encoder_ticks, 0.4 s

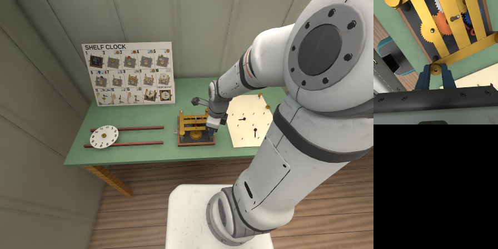R joints -7 2 138 0 39 -63, 375 41 84, 0 0 -100, 94 -33 0, 22. Torso joints 410. Camera -2 150 625, 60 0 -80, 0 -100 0
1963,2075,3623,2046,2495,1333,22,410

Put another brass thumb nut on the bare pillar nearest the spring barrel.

1962,2075,3626,2044,2488,1928,0,410
